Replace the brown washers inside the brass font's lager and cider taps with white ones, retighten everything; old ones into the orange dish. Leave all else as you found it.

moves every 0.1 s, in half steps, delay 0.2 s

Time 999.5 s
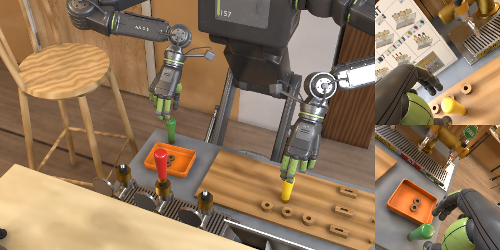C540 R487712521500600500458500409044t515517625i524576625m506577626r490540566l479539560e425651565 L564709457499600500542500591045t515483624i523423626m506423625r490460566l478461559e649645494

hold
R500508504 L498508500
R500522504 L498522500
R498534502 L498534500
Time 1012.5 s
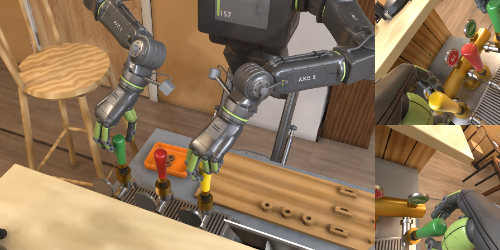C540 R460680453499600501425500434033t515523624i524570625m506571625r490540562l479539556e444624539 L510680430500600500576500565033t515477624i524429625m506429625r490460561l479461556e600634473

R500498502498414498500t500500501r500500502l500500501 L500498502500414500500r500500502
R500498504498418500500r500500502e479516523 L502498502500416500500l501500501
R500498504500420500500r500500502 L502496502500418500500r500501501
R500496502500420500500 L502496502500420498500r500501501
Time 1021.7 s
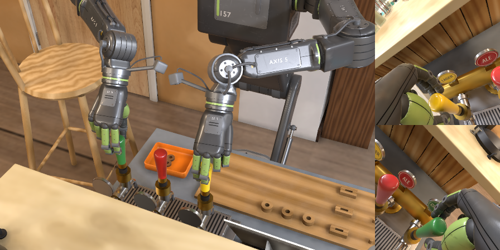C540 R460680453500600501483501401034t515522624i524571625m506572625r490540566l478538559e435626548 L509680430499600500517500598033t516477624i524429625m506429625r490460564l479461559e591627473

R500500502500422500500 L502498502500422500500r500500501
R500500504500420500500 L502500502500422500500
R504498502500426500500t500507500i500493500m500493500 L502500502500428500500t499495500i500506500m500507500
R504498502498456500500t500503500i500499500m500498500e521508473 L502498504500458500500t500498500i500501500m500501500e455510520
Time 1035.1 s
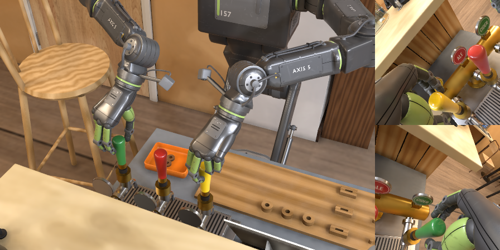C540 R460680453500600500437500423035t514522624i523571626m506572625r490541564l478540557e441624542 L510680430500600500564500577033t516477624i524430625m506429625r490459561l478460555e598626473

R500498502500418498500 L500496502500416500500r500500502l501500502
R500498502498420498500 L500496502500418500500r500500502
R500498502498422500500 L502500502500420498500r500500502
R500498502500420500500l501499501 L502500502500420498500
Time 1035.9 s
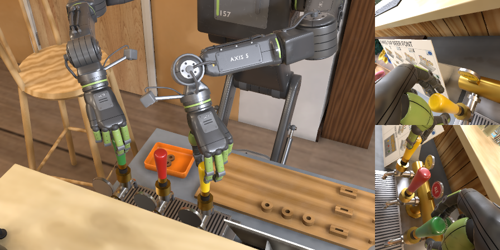C540 R459680453500600500552500415034t514522624i523571626m506572625r490541566l479539559e435635547 L509680430500600500447500585034t515478624i524429625m506428625r490460566l479461559e568625478

Rt500505498i500497499m500497498 L504498504500500500500t500502500i500506500m500499499
Rt501517495i499492498m500491496r500500498l500500498 Lt501495498i499502499m500505498
Rt503529490i498487496m499486494r500500497 Lt502482495i498506498m500511497r500500498l500500498
Rt503533487i498485495m499484493l501500497 Lt502474492i498509497m500513496r500500497
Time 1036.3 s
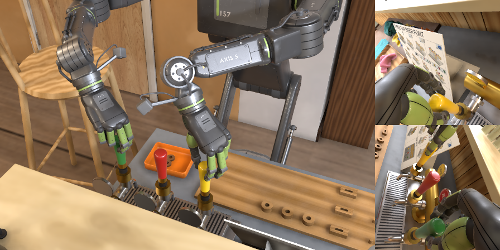C540 R459680454500600500565500424024t515526625i524566626m506565626r490541566l479539560e436636545 L509680430500600500435500576025t515474625i524435626m506433626r490460566l479461560e564625480

Ri498484495r500500497 Lt502476492r500500497l501500497
R504496502500500500500r500500497l501501497 L504498502t502477493r500500497
R506496500t503525491i498487496m500487495r500500497 L506498500m499513495r500500497l501499498
Rt503522493i498489497m500488496r500500497l500500498 Lt501478493r500500497l500500498
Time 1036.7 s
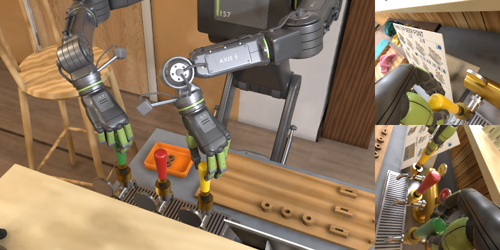C540 R459680453500600500565500424021t515529624i524566625m506564625r490540563l479539557e436636545 L509680430500600500435500576022t515472624i524435625m506434626r490460564l479461558e563625480

Rr500500497l500500498
R504496502m499488495l500500498 Lr500499497l500500498
hold
R502496502500504500500r500501498l500501499 L504498502500504500500r500499497l500499498
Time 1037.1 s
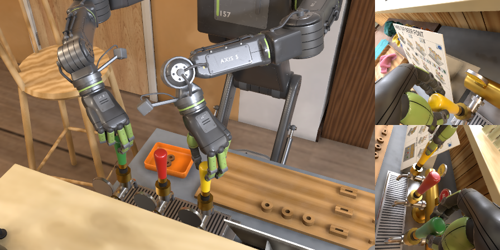C540 R459680453500600500565500424022t515529624i524566626m507565626r490540559l479540554e437636545 L509680430500600500435500576022t515472624i524435625m506435626r490460560l479460555e564625480

R502496502500530500500e489488511 L504498502500530500500
R504496502500562500500 L504498502500562500500
R504496502500578500500r499501499l500501499 L506498502500576502500r500499499l500499498
R504496502500578500500e495458512 L506498502500578502500t501475491i499511496m500514494
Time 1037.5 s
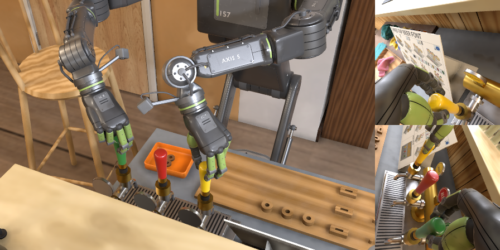C540 R459680453500600500557500418022t515528624i524566626m506564626r490541557l479541552e435635546 L509680430500600500443500582022t515472624i524435625m505435626r490459557l478459553e567625479

R504496500500580500500t503526491i498487496m500487495r500502499 L504498500500578500500t501472490i498513496m500515494
R504496500500584500500e515474485 L502500500500582500500t502469488i498514495m500517493r499499499e567504489
R504496500500588500500t503527490i498486495m499486494 L502500502500586502500
R502496500500588500500t504530488i498485495m499484493 L502498502502586502500
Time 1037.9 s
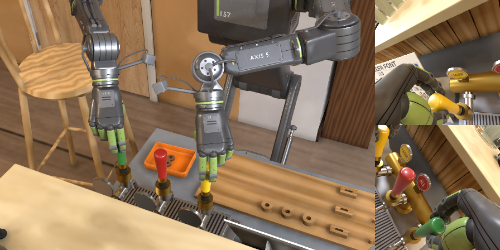C540 R459680453500600500503500400022t515528624i524566626m506564626r490542556l478542551e433626550 L509680430500600500498500600021t515472624i524436625m506435626r490458556l478459551e584624474

R502496500500588500500t504531488i498484495 L504498502502586502500e544510496
R502496502500586500500 L502498502500584502500
R502496502500584500500e561492447 L502498502500582502500
R502496502500580500500 L502498502500578500500t501473490i498512497m500515494
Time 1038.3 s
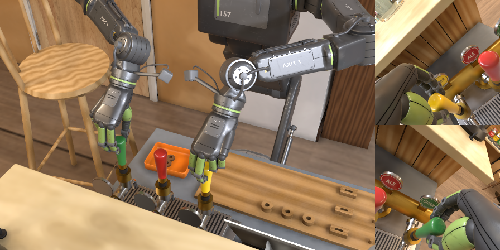C540 R460680453500600500442500419021t514529624i524566625m506564626r490543556l478542551e440623543 L509680430500600501559499581021t515471624i524436625m506435626r489457556l478458551e597625473

R502496502500580500500 L502498500500578500500t500478492i498509497m500512495
R502496502500580500500 L500498502500580500500
R502496504502570500500t504521493i498490497m499489496 L500498504498570502500t500485496i499506498m499508497
R502496504502540500500t501505499i500498499m500497499 L500498504498540502500t500496500i500501500m500502500
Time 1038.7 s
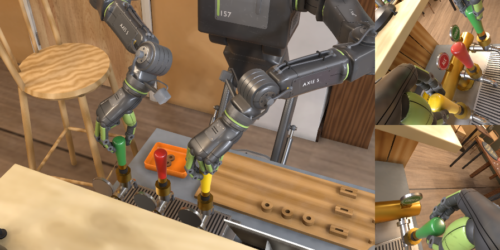C540 R460680453500600500405500467021t514528624i524565625m507564626r490543556l478542551e453623533 L510680430500600501594499533022t515472624i524436625m507435626r489457556l478458551e599632473

Rt500499500i500502500m500501500 Lt500501500i500499500m500499500
Rt500497500i500504500m500503500 L500498504500502498500t500503500i500496500m501496500
R500498504500490498500t501494500i500506500m500507500r500499501l500500501 L500498504500490498500t500506499i500494500m500493499r500500501l500500501
R500498504500460498500i499506500m500507499r500498504l500499504e465484522 L500498504500460500500i500494500r500502504l500501504e526482497
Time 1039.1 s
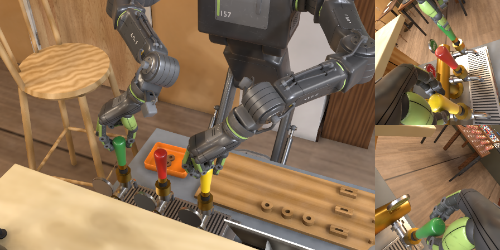C540 R460680453499600500400499500024t513527625i525566625m507565626r490543556l478542551e462625527 L510680430499600500600501501024t516474625i524435625m506434626r489457556l478458551e594636473

R500498504500434500500t501497500i499502500m500504499l500499503 L500498502500434500500t500503500i500497500m500498500r500501503l501503504
R500498506500424500500t501500500r500499506l501498505 L500496504500424500500t499500500r500502506l501501504
R500498506500422498500m500499500l500500503 L498496506500422500500t500499500m500501500
R498498504500420498500r500500504l500500503 L500498504500420500500r500500504l501500502
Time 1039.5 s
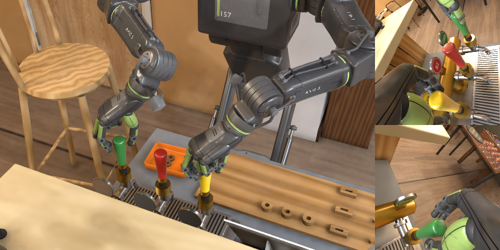C540 R460680453500600500402500479036t514522625i524573625m507572625r490542558l478541553e455623531 L510680430500600501598500521036t515479624i524429625m506427625r490458558l478459553e598633473

R498500502498416500500l500500502e443504549 L500498502500416500500r500500502l500500502e474500499
R498500502498414500500r500500502 L498498502500412500500r500500502
R500498504500414498500e458512544 L498500502500412500500r500500502l500500502
R500498504500416498500r500499501l501500501 L500496502500414500500
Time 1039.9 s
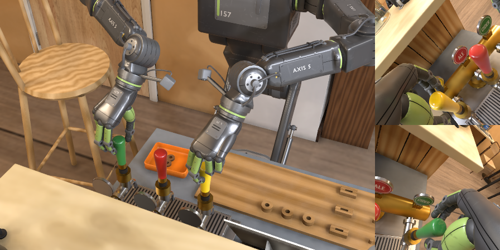C540 R460680453500600500431500427035t515522625i524572625m506572625r490541564l478540557e441623542 L510680430500600500569500572035t515478624i524428625m506428625r490459564l479460557e598627473

R500498504500418500500e479522521 L502496502500414498500
R500498502500420500500l500499501 L502498502500418498500
R500498502500420500500 L500498502500420500500l501501501
R502500502500420500500 L500500502500422500500e417502522
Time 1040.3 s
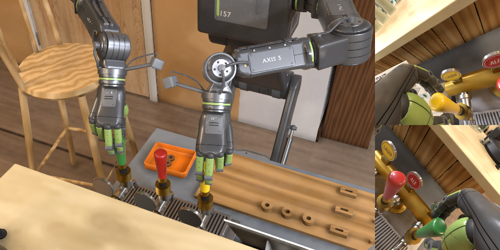C540 R460680453500600500497500400035t515522625i524572625m506572625r490540566l479540559e434626550 L510680430500600500503500600035t515478624i524428625m506428625r490459566l478460559e586626474

R502498502500420500500 L502498502500420498500
R504498502498436500500t500506500i500489500m500489500 L502496502500438500500t500489500i500511500m500511500
R504498502498468500500 L502498504500472500500t500493499i499503500m500504499l500500499
Rt500506500i500494500m500495500 L506498504500494500500t500497500i500503500m500504500l500499500
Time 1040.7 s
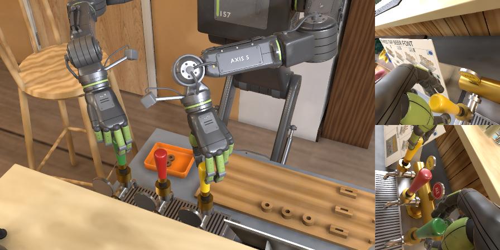C540 R459680453500600501553501415035t515522625i524572625m506572625r490540566l478539560e435634547 L509680430500600500446500584035t515478624i524428625m506428625r490460566l479461560e568626478

Rt501507498i500498499m500498499 Lt500496499i499503499m500504498
Rt502520494i499493497m499494496r500501498l501501498 L504498502500500500500t501484496i499510498m500511497r500500498l500499498
Rt503529489i498486495m499487494r500500497 Lt503473491i498514496m499515494r500500497l501500497
R502496502500518500500t503531488i497484494m499485493l501501497 L500498502500518500500t503469488i498515495m499516493l501500497
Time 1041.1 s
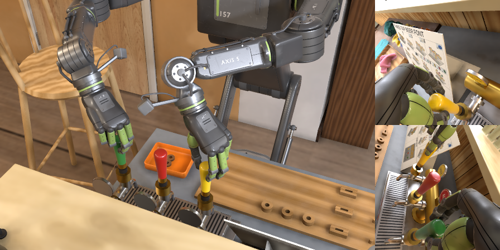C540 R460680453500600500565500424025t515525625i524565626m507565626r490540566l478539560e436636545 L509680430500600500435500576025t515474624i524434625m506433626r490460566l478461560e565627479

R502496502500552500500i497483494m499484493r500500497e483474521 L502498502500552500500r500500497l501499498e551486483
R502496502500572502500t503529489l500500498 L506498502500572500500r500500497l501500498
R504496502500576502500r500500497l500500498 L506498502500576500500l500500498
R504496502500576500500l500500498 L504498500502576502500r500500497l500500498
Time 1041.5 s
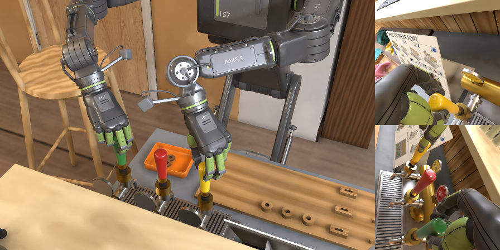C540 R459681453500600500550500413021t515528624i524564625m506565625r491540562l479540556e434633548 L509680430500600500450500587021t516472624i524436625m506435625r490460563l479460556e570626477

R504496502500580500500r499500497l500501498e510478491 L502498500502578502500
R502496500500584500500e517502477 L502498502500582502500r500499497l500499498e571504492
R502496500500588500500m501485494r500501498l500501498 L502498504500586502500
R502496500500588500500 L504498502500586500500e554512497
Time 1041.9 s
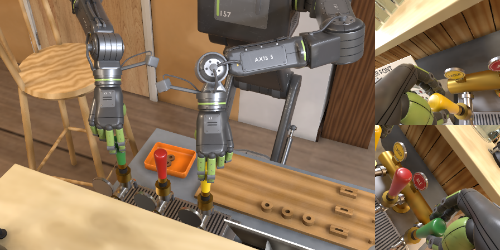C540 R460681453500600500494500400021t514528624i524564625m505564625r490540559l479540554e434626550 L509680430500600500506500600021t516472624i524436625m506435625r490460559l479460554e586626474

R504496500500586500500 L504498502500584500500t502471489r500499498l500499498
R502496502500584500500r499501499l500501499 L502498500502582502500
R502496502500582500500 L502498500502580502500e510526499
R502496502500580500500 L502498502500580500500
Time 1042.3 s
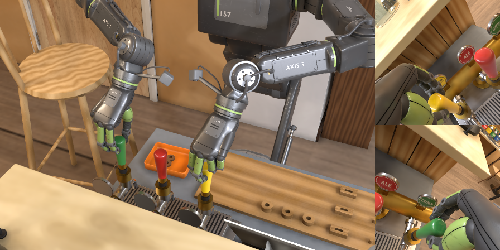C540 R460681453500600500435500424021t514528624i524564625m507565625r490541557l478541552e441625542 L509680430501600500565500576021t516472624i524436625m506435625r490459557l478459552e598628473

R502496504502580500500m499484493r500501499 L502498502498580500500
R502496504502580500500t505527490i497485495m499486494e583506450 L500498504500580500500t501473490i498513496m500514495r500499500
R502496504500556500500t502513497i499493498m500493498 L500498504500556502500t500487497i499506499m500506498
Rt500499500i500501500m500501500r500499501 L500498504500524502500t500501500i500499500m500499500r500501500
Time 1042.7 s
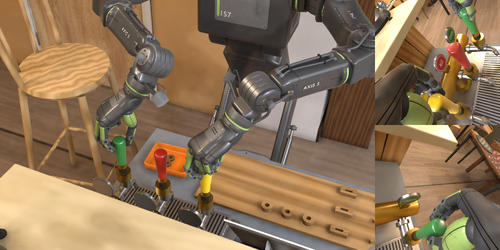C540 R460681453500600500403500475021t514528624i524564625m507565625r490542556l478542551e454626531 L510680430500600500597500526021t516472624i524436625m506435625r490458556l478458551e598634473

R500496504500504500500t500498500i500503500m500503500 Lt500503500i500498500m500498500r500501500
R500496504t500496500i500505500m500504500 L500498504498500498500t500504500i500496500m500496500
Rt501495500i500506500m500506500r500499502l500499501 Lt499505500i500494500m500494500r500500503l500501501
Rt501496500m500504500l501498505 Lm500496500r500501503l501502505
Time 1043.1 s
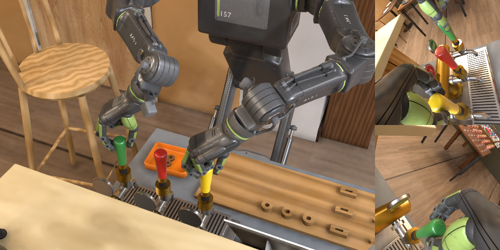C540 R460680453500600500400500500026t514525624i524566626m507567626r490541557l478542551e462626527 L510680430499600501600501500026t516474624i524434625m506433625r490459556l478458551e593637472

Rt501499500r500499506l500499503 Lt499501500r500501507l500501504
Ri499500500r500500504l501498505 Ll500500504
Rr500500503 Lr500500503l501501504
R498500506r500500502 L498496506r500500502
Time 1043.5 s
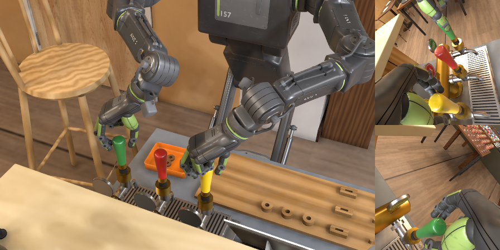C540 R460680453500600500400500500035t515521624i524572626m507572626r490540560l478540555e462626527 L510680430500600500600500501035t515479624i524429625m506428626r490460560l478460554e593637473

Rr500500502l500500502 Lr500500502l501501503
R498498504r500500502
Rr500500502 Lr500500502l500500501
hold
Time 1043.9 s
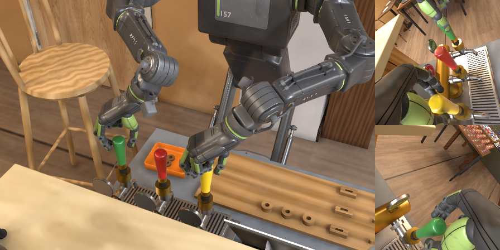C540 R460681453500600500400500500035t515522624i523571625m507572626r490540564l479539558e462626527 L509680430500600500600500501035t515478624i524428625m506428626r490460564l479461558e593637473

R500498504500490500500 L500498504500490500500
R500498504500460500500 L500498504500460500500
R498498504500432500500 L500496502500432500500
R498496506500422500500e434488545 L500496504500422500500e524462503
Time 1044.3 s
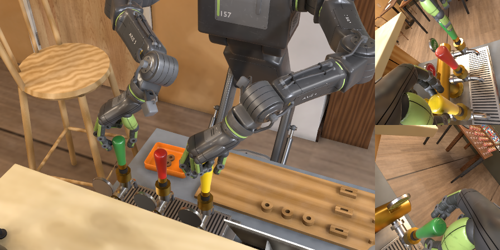C540 R460681453500600500400500493035t515522624i523571625m507572626r490540566l478539559e461626528 L509680430500600500600500508035t515478624i524428625m506428626r490460566l479461559e594636473

R500496504498422498500 L498498506500422500500
R500498504498422498500 L500498504500422500500
R498500502500418498500e445508549 L500498502500416500500
R498500502500414500500 L498498500500412500500e458484502
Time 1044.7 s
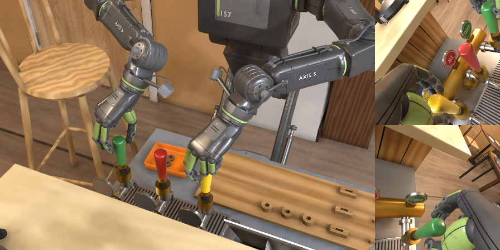C540 R460680453500600500421500439035t515522624i523571625m507572626r490540566l478539559e447624537 L509680430500600500580500561035t515478624i524428625m506428626r490460566l479461559e600629473

R500498502500414500500e462510540 L498498502500412500500
R500498504500416500500e470508535 L500498504500414500500
R500498504500418498500 L500496502500416500500
R500498502500420498500 L502498502500418500500
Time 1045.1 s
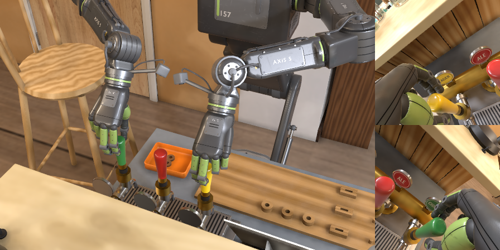C540 R460681453499600501474500403035t515522624i523571625m507572626r490540566l478539559e436626547 L509680430500600500527500596035t515478624i524428625m506428626r490460566l479461559e592625473

R500498500498422500500 L502500502500422498500
R500498502498420500500 L502498502500422498500
R502500502500420500500 L500498502502420500500e410508530
R504498502500436500500t500511500i500490500m500489500 L502498504500438500500t500489500i500511500m500511500
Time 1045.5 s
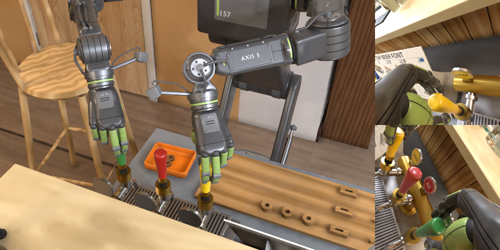C540 R459680453500600500533500406035t515522624i523571625m507572626r490540566l478539559e433631550 L509680430500600499467501594035t515478624i524428625m506428626r490460566l479461559e577624476

R506498504500468500500t501508499i500496500m500496499 L502496502500470500500t501492499i499504500m500504499r500500499
R504496504t500504500i500496500m500496500 Lt500497500i500504500m500504500r499500500
Rt501507498i500495498m500496498 Lt500494498i499504499m500505498
Rt501518495i499488497m499489497r500501498l501500498 L504498502t501483495i499511497m500511496r500500498l500500498
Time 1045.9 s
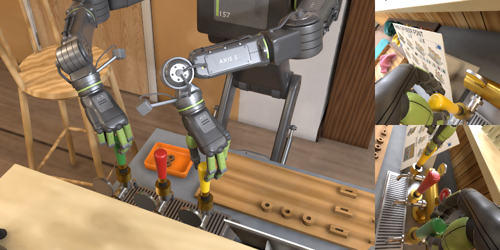C540 R459681453501600500564500424025t515527625i524567626m507567626r490540566l478539559e436637545 L509680430500600500435500576025t515473625i524433626m506432626r490460566l479461559e564626480

Rt503529489i498484495m499485494r500500497 Lt503471490i498515495m499515494r500500497
R502496502500518502500t503531488i497483495m499485494r500500497l501500497 L504498502500520500500t503469488i498515495m499516494l501500497
R502496502500550502500r500500497e481480525 L504498502500552500500r500500497
R504496502498572502500r500500497l500500498 L504498502500572500500i498515495r500500497l501499497
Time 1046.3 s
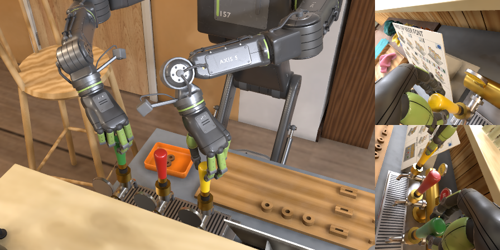C540 R459681453500600500563500422021t515528624i524565625m506564625r490540563l479539557e436637545 L509680430500600500437500577022t515472624i524436625m506435625r490460564l479461558e563626480

R504496502498578500500i498483494r500500497l500500498e489458517 L504498502500578502500
R504498502500580500500r500500497l500501498 L504498502500578502500r500500497l500500498
R502498500500582500500 L504498502500580502500l500500498
R502498498500586500500t505530488r500501498l500501498 L502498502500584502500m500516493r500499497l500500498e569508489
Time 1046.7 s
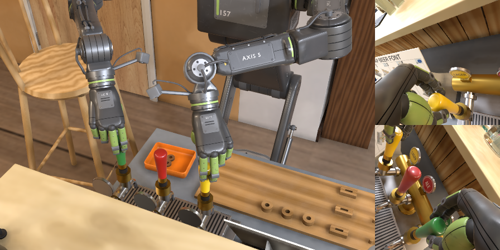C540 R459681453500600500523500403021t514529624i524565626m506564625r490540560l479539555e432630551 L509680430500600500478500597021t515471624i524436625m505434626r490460561l479460555e578623475

R502498500500588500500e532488464 L502498502500586500500
R502496502500588500500 L502498502500586500500l500499499e550510497
R502496500500586500500r499501498l500501498 L502498502502584502500
R502496500500584500500 L502498500502582502500r500499499l500499499
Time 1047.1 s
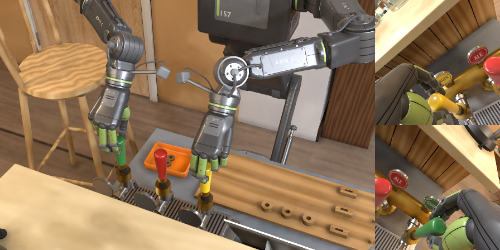C540 R459681453500600500454500411021t514529624i525565625m506564625r490541558l479541552e437624547 L509680430501600500547500588021t515471624i524436625m506434625r490459558l479460552e593625473

R502496502500582500500e563496447 L502498500500580502500
R502496502500580500500t506530488r500502499 L500498502498578500500
R500496502500580500500 L500498502498578500500t502471488r499499499l500499499
R500496502500576500500t505526491i497486496m500487495r500501500 L500498502500578500500t501475491i497513496m500513495r500499499
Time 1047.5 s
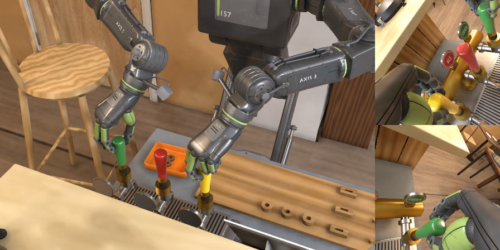C540 R459681453500600500411500455021t513529624i525565625m506564625r490542556l478542551e448623536 L509680430500600500589500545021t515471624i524436625m506434625r490458557l478459551e600630473

R500496504500552500500t502511497i499494498m500495498r500499500 L500498504500554502500t500489497i499505498m500506498
R500498504500520500500t500499500i500501500m500501500 L500498506500522500500t500501500i500499500m500499500r500501501l500501501
Rt500497500i500503500m500503500 Lt500503500i501497500m500497500r500501501
R500498504500498500500t500496500i500505500m500504500 L498498504498498500500t500504500i500496500m500495500
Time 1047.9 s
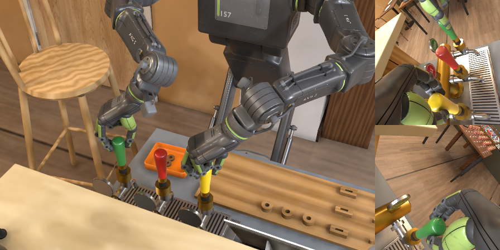C540 R459681453500600500400500498022t514528624i525565626m506565626r490543556l478542551e461626527 L509680430499600501600501503022t515472624i524435625m506434626r490458556l478458551e593637473

R500498504500472500500t501495500i500506500m500506500r500499502l501498502 L498498502498472500500t500505500i500494500m500494500r500500503l501501502
R500498502500440500500i499503500m500504500r500499506l501498505e446484533 L502498502500442500500i499496500m500497500r500501503l501502503e532472500
R500498504500424500500t501498500r500499505l500499504 L502496504500426500500t500502500l501501505
R500498506500422500500t501500500l500499503 L500496506500422500500r500501505
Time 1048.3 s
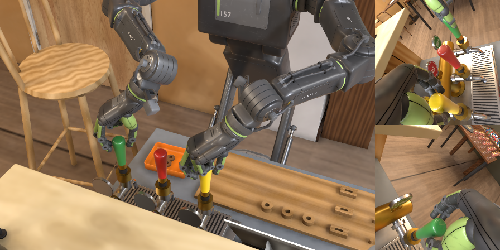C540 R460681453500600500401500485033t514523624i525571626m506571626r490541557l479540552e459625528 L509681430500600500599500515033t516477624i524429625m506428626r490459558l478460553e595636472

R498498506500422498500r500501504l500500502e442494547 L498498506500420500500r500500505l500500502
R498498504500418498500 L498498502500416500500l500500502
R500498502498416498500l501500502 L498498502500414500500r500500502
R500498502498414500500r500500502 L498498502500414500500r500500502l500500502
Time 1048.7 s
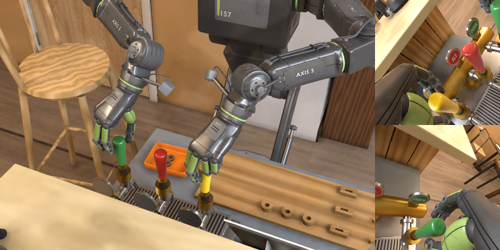C540 R459681453500600501427500432034t515522624i524571626m506572626r490541563l478539556e445622538 L509680430500600500573500568035t515478624i524429625m506428626r490460564l478461557e599627473

R500498502500414500500r500499501l500500502e466512536 L500496502500414500500
R500498504500416498500r500499501l500500502 L502498502500414500500
R500496502500420498500 L502498502500418500500l501500501
R500500502500424500500 L500498502500422500500
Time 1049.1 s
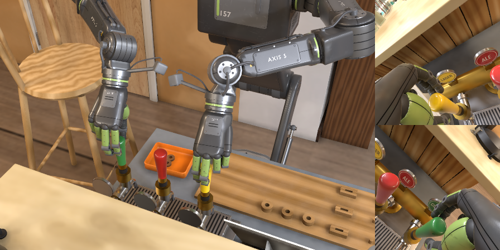C540 R459681453500600501483500401034t515522624i524571626m506572626r490541565l479539558e435625548 L509680430500600500518500598035t515478624i524429625m506428626r490460566l478461559e590622474

R502498502498424500500 L500498502500424500500
R502498502500422500500 L502500502502422498500
R502498502500426500500t500506500i500494500m500494500 L502498504502426500500t500495500i500506500m500507500
R504498502498452500500t500511500e521512473 L502498504500456500500t500498500i500502500m500502499e447506521
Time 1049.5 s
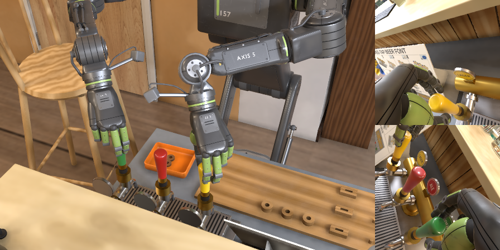C540 R459681453500600500540500408034t515522624i524571626m506572626r490541566l479539560e433632550 L509680430500600500459500591035t515478624i524429625m506428626r490460566l479461560e575623476

Ri500494499m500494499 L504498502498484500500t500488498i499506499m500506498r500500498l500500498
R504496504500496502500t500499500i500499500 Lt499496500i500505500m500505500r499500500l500501500
Rt501510497i499493498m500493497r500500499l500500499 Lt499502500i500504500m500501500
Rt503522492i498487496m499489495r500500497l500500497 Lt500493498i500502499m500503498r500499500
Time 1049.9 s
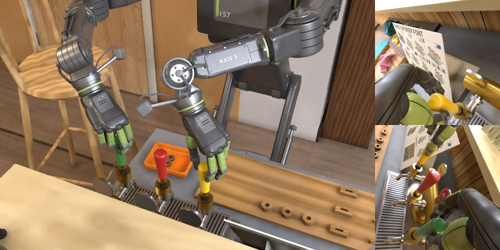C540 R459681453500600500565500424024t515528625i524567626m506567626r490541566l479539560e436635545 L509680430500600500435500576025t516472624i523433625m506432625r490460565l479461559e564625480

Rt503527490i498486496m499488495l501500497 Lt502479494i499506498m500507497r500500497l500499498
Rr500500497 Lt503469489i498511496m500512495l501500497
Rt503526491i498485496m500487496r500500497l501501498 Lt503472490i498513496r500500497l501499497
R504494502i498485495m500487495l501501498 Lt503472489i498515495m499515494r500500497l501499497
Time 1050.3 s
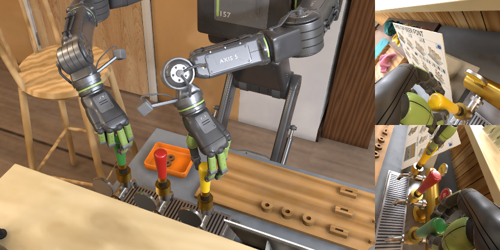C540 R459681453500600500565500424021t515529624i524566625m506565625r490541563l479539557e436635545 L509680430500600500435500576022t515471624i524434625m506433625r490460564l479461558e564625480

R506494500t503527490i498484495r500500497l500500498 L506496502r500500497
Rt503528489m500487494l500500498 Lr500500497l500500498
R504494502m500486494r500501497l500500498 Lr500499497l500500498
Rt503529488l500501498
